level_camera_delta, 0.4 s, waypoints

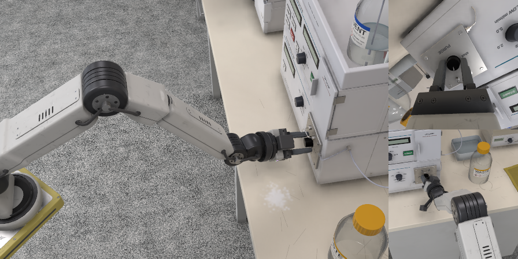R 184 919 670, 91 30 27, -10 -47 88, 27. Camera 1918, -7 78 62, 100 8 0

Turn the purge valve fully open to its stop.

R500500500563500507474
